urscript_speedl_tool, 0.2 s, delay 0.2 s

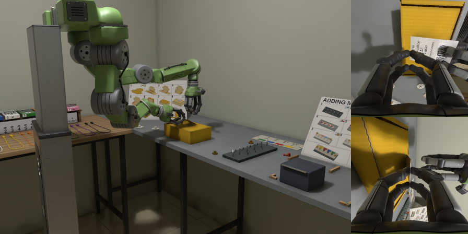R 27 389 1718, 73 36 58, 28 -93 22, 0, tips 19 -3 146, 18 7 146, -18 6 145, -18 -5 145. L 97 368 1782, 0 100 0, -78 0 -63, 0, tips 18 6 146, 18 -6 147, -18 -7 147, -18 6 146. Base. Camera 510, 0 22 98, 100 1 0

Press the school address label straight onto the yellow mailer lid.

speedl(in_tool([-0.001, -0.008, 0.006, 0.05, 0.00, 0.00]), a=5) # right
rq_move(255) # right
set_thumb([0.000, 0.000, 0.000]) # right
set_index([0.000, 0.000, 0.000]) # right
set_middle([0.000, 0.000, 0.000]) # right
set_ring([0.000, 0.000, 0.000]) # right
speedl(in_tool([0.008, 0.008, 0.089, 0.00, 0.00, 0.00]), a=5) # left
rq_move(255) # left
set_thumb([0.000, 0.000, 0.000]) # left
set_index([0.000, 0.000, 0.000]) # left
set_middle([0.000, 0.000, 0.000]) # left
set_ring([0.000, 0.000, 0.000]) # left
set_base([0.000, 0.000, 0.00])
